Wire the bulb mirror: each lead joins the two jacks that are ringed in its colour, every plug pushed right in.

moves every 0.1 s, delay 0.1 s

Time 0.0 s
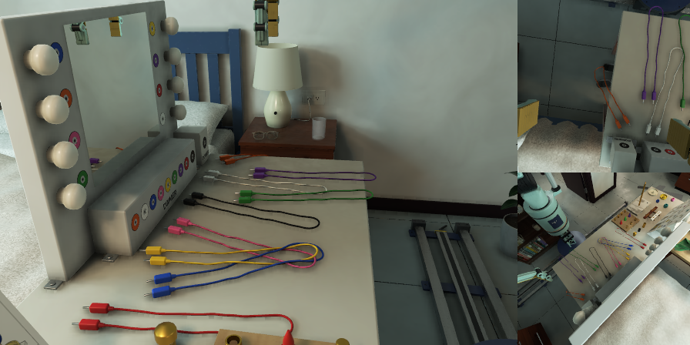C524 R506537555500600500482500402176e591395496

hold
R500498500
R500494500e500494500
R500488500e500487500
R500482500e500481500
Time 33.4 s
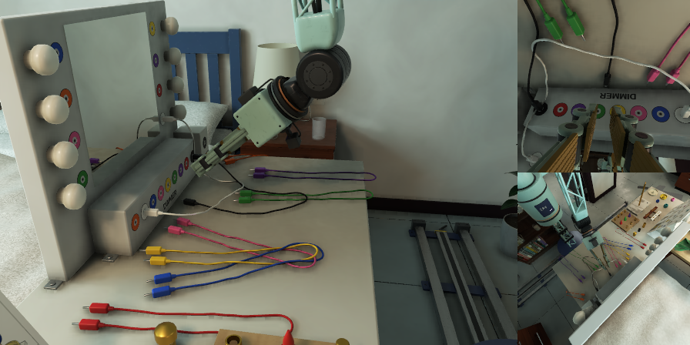C524 R469590469430564530460500408021e524418444

R497505501
R494511503500499500500
R488520505
R484527507500499500500
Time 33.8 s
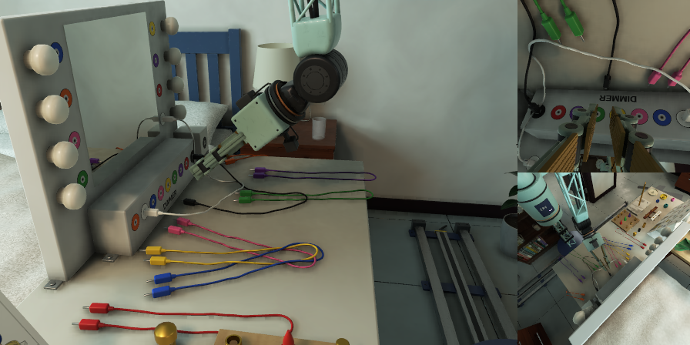C524 R465597471430564530461500408021e522423445

R485528506
R489527505
R494523503
R497518501
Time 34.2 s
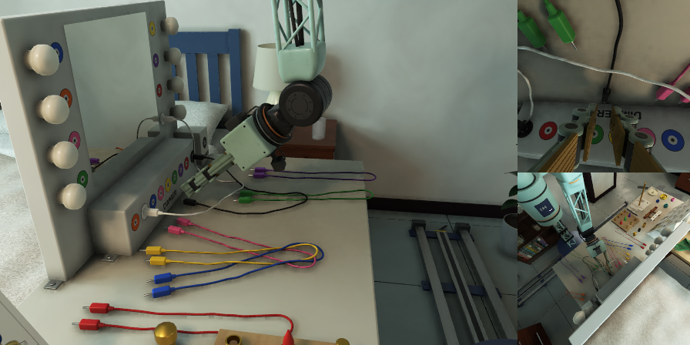C524 R461607473429564530461500408021e518435448

R500513500
R500508500
R500505500
R500503500
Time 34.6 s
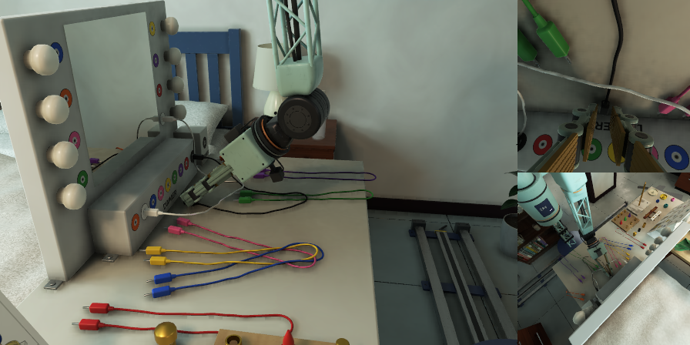C524 R460611473429564529462500408021e517439448

hold
R500501500500500500479
hold
hold
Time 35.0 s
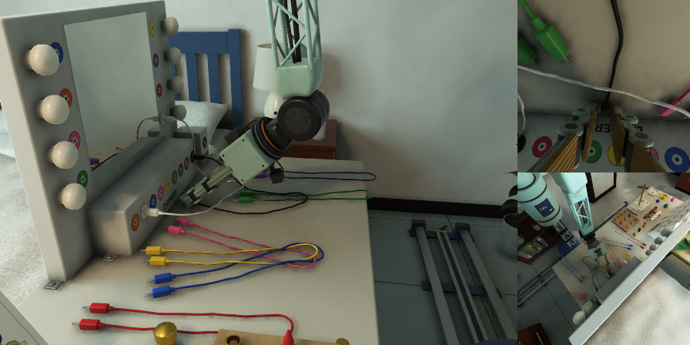C524 R460612473429564529462500408019e517439448

hold
hold
hold
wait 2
R501493499
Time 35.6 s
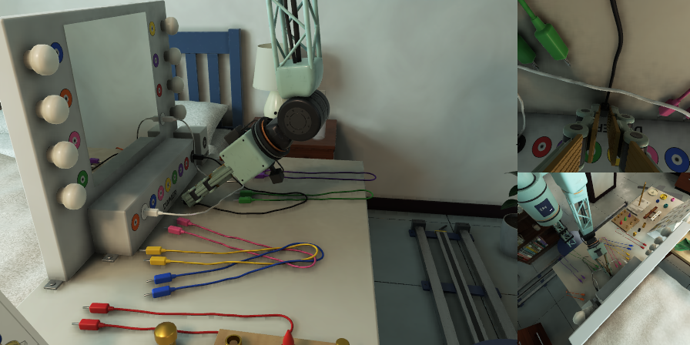C524 R460612473429564529462500408012e517439448

R502486499
R505476499
R507467499
R512460499500499500500
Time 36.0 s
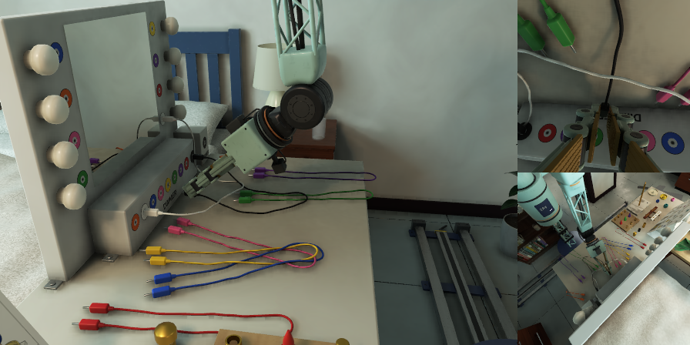C524 R463602472429564529462500408012e520429448

R516457500
R519455503500498500500
R522455507500497500500
R522462519500497500500
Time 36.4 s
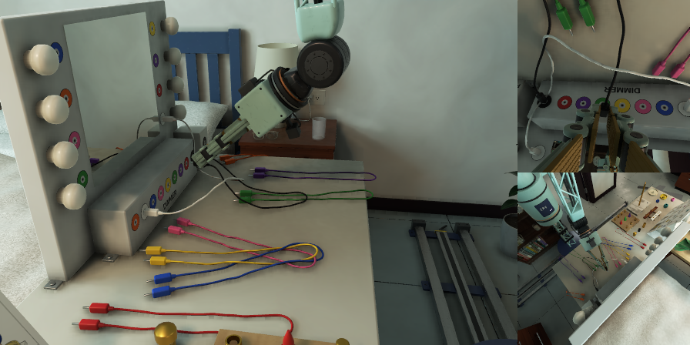C524 R472580474428564527465500406012e528410451

R519472533500496500500
R514485544500495500500
R512494551499495500500
R510499553499496501500
